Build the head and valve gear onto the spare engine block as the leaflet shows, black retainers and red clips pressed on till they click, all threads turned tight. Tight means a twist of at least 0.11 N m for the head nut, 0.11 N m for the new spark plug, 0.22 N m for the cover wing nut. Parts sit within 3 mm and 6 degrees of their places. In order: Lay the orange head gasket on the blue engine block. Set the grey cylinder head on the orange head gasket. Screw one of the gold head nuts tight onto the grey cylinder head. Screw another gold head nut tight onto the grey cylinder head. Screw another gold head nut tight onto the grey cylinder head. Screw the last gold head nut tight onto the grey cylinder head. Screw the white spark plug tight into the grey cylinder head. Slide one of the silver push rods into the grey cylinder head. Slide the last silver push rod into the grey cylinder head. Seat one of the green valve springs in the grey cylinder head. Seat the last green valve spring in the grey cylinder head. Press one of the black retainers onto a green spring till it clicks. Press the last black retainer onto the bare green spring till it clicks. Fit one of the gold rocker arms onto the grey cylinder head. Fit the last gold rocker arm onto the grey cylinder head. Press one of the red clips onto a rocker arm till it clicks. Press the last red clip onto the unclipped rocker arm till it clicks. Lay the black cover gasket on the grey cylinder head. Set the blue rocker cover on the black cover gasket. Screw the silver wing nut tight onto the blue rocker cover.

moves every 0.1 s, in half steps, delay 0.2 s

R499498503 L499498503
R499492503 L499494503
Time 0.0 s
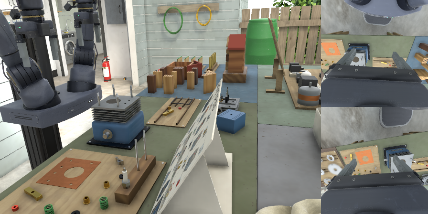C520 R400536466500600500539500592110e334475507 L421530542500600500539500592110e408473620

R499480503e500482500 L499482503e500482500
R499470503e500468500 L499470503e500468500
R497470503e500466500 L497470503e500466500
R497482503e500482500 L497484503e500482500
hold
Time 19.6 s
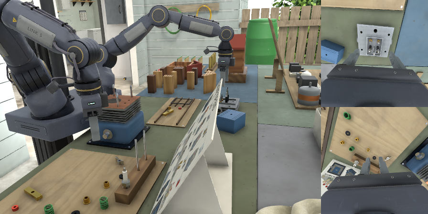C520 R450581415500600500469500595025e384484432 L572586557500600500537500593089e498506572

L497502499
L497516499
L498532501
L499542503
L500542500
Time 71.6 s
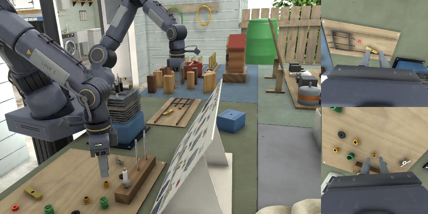C520 R455606408500600500482500598025e396498421 L515581538500600500474500403026e471480588

R498538501
R498524501
R498512501
hold
hold
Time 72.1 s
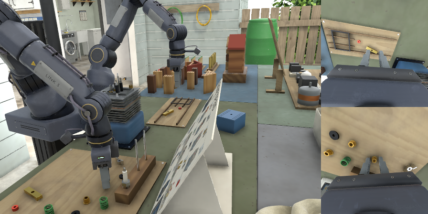C520 R455615408500600500481500598025e399502418 L515581538500600500474500403026e471480588

R499498503500500500475
hold
hold
hold
hold
hold
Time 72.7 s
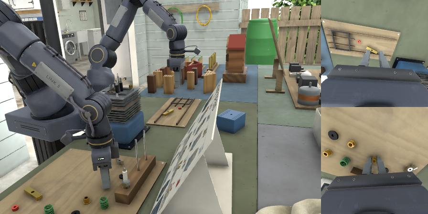C520 R455615408500600500481500598013e399502418 L515581538500600500474500403026e471480588

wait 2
R498480501500496500500
R498462505500492500500e482486504
R495454518500482500500
R492458530500472500500
R491460537500464500500
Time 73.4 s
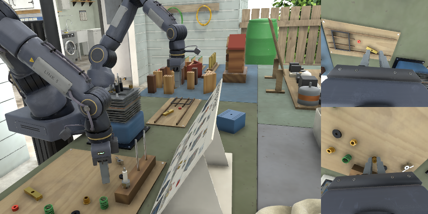C520 R455609409500600500474500597013e396499419 L515581538500600500474500403026e471480588

R491460542500462500500
R489460543500462500500
R490462544500462500500
R490462544500462500500
R490464544503462501500
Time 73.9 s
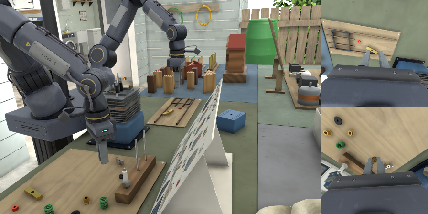C520 R453599419500600499444501583013e391492424 L515581538500600500474500403026e472480588

R489464543503462501500
R489464543500462500500
R488464545500462500500
R489464547500462500500
R489464547500462500500
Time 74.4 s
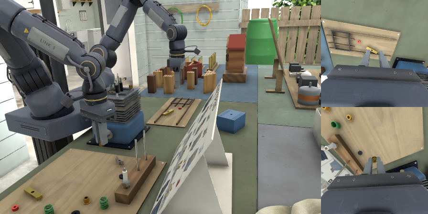C520 R450590430500600500419500559013e386486430 L515581538500600500474500403026e472480588

R488464545500462500500
R488466545500462500500
R488466545502462499500
R488466545501462502500
R488466545501462502500
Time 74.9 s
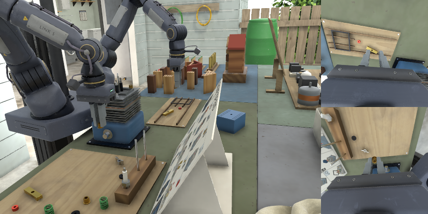C520 R447581442501600500404501527013e381481436 L515581538500600500474500403026e472480588

R491466546500462500500
R489466547502462499500e482490517
R489466547502462499500
R488466545500462500500
R489466547500462500500
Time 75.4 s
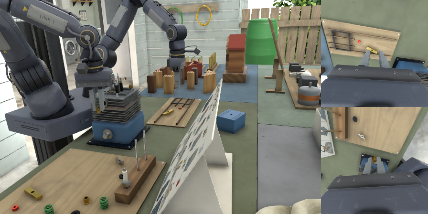C520 R444572454500600500400500493013e376477442 L515581538500600500474500403026e472480588

R487468548500462500500
R487468548500462500500
R487468548501462502500
R489468547501462502500
R489468547502462499500
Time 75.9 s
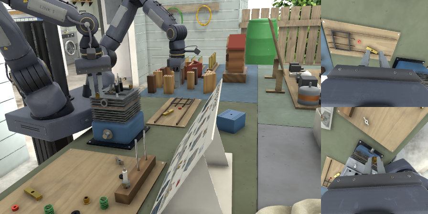C520 R442564466500600500409500459013e372474448 L515581538500600500474500403026e472480588

R487470548502462499500
R485472549500462500500
R489476547500464500500
R489482547500466500500
R492506530500478500500
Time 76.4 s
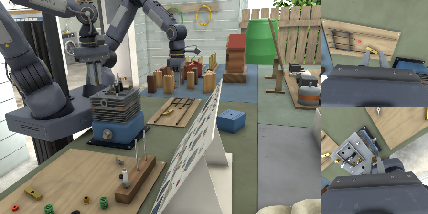C520 R439557479500600500428500431013e369472453 L515581538500600500474500403026e472480588

R495526513502488499500
R497524503
hold
hold
hold
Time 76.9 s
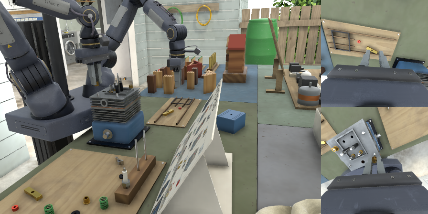C520 R438560483500600500436501423013e372473450 L515581538500600500474500403026e472480588

hold
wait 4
R497514499
R497530499
R497534499
R498528501500500500500
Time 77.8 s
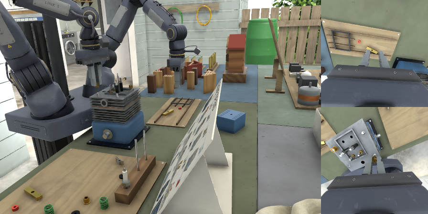C520 R438563483500600500436500423013e374474448 L515581538500600500474500403026e472480588

R498524501e524512476
R498520501
R497512499
hold
L498500501
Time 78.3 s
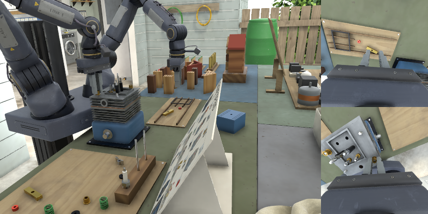C520 R438569483500600500436500423013e379476444 L515581538500600500474500403026e472480588

hold
R498500501500508500500
R498500501500546500500
R498502501500586500500
R498502501500610500500
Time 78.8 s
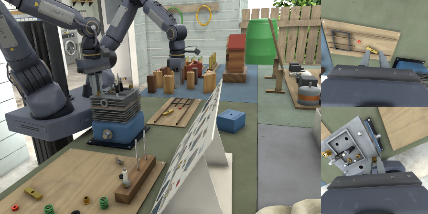C520 R438569483500600500427500432013e379475444 L515581538500600500474500403026e472480588

R497502499500616500500
R497502499500616500500
R497502499500616500500
R497502499500614500500
R497502499500614500500
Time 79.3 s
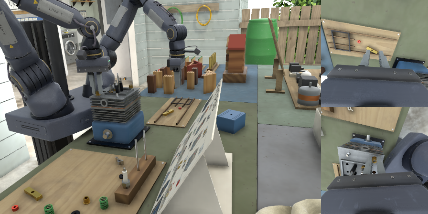C520 R438569483500600500403500525013e377473450 L515581538500600500474500403026e472480588

R497502499500616500500
R497502499501614502500
R497502499501614502500
R497502499500614500500
R497502499500616500500
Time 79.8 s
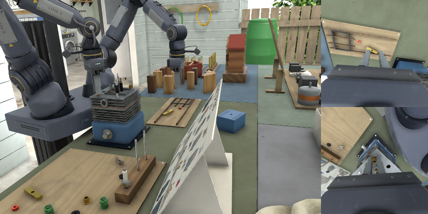C520 R438569482500600500470500595013e376472452 L515581538500600500474500403026e472480588

R496502500500616500500
R496502502500614500500
R496502502500616500500
R496502502501612502500
R496500502501614502500 L498498501
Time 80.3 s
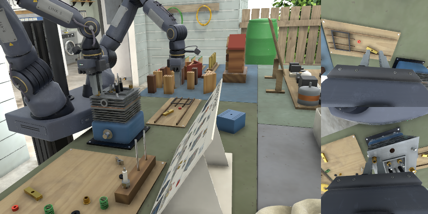C520 R438569482501600500567500575013e376471454 L515581538500600500474500403026e472480588

R496500502500614500500
R498500501500614500500
R498500501500614500500
R498502501500612500500
R498502501500612500500
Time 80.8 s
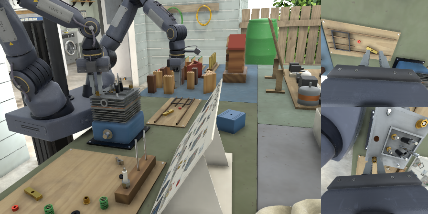C520 R438569482500600500598500481013e376470456 L515581538500600500474500403026e472480588

R498502501500606500510
R498502501500568500507
R498500501500528500500
hold
R498500501500492500500
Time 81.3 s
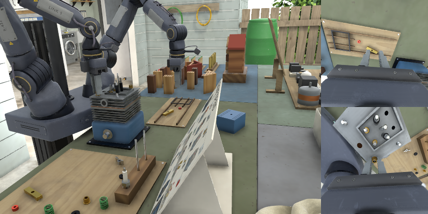C520 R438569482500600500562500422021e376470456 L515581538500600500474500403026e472480588

R498500501499454498500e500504491
R498498501500414500500
R497498499500394500500
R498498501500388500500
R498500501500386500500
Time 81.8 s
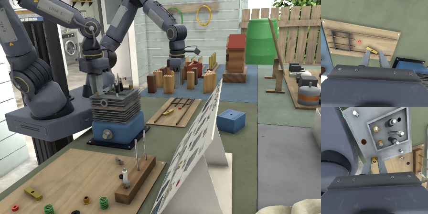C520 R438569482500600500592500461020e376471455 L515581538500600500474500403026e472480588

R498498501500388500500
R498498501500388500500
R498498501500390500500
R497500499500386500500
R497498499500388500500
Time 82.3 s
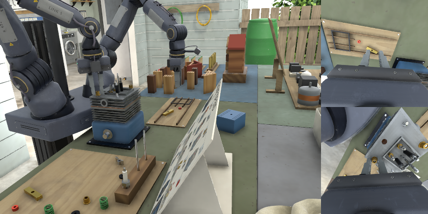C520 R438569483500600500582500557020e376471454 L515581538500600500474500403026e472480588

R498498501500388500500
R498498501500390500500
R498500501500388500500
R498500501500386500500e507506486
R498498501500386500500
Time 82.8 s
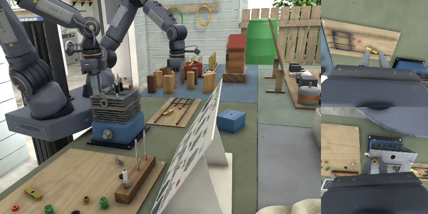C520 R438569482500600500496500600020e376471453 L515581538500600500474500403026e472480588

R497498499500390500500
R498498501500390500500
R498500501500386500500
R498498501500388500500
R497498499500386500500
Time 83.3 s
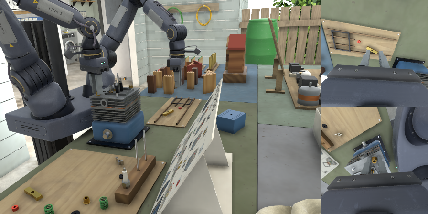C520 R438569483500600500413500550020e377473450 L515581538500600500474500403026e472480588

R498498501500390500500e505508482
R498500501500390500500
R498500501499388498500
R498498501499388498500
R496498500500388500500
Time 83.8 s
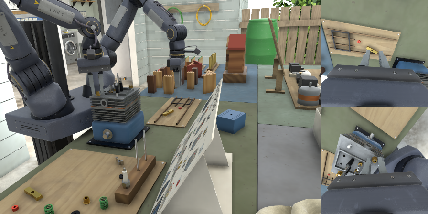C520 R438569482500600500412500453020e378474447 L515581538500600500474500403026e472480588

R497498499500396500500e510516469
R498500501500434500500
hold
hold
R498498501500500500480
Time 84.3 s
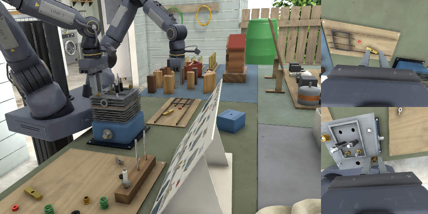C520 R438569482500600500463500407020e380477442 L515581538500600500474500403026e472480588

hold
hold
hold
hold
hold
R498500501500508500500
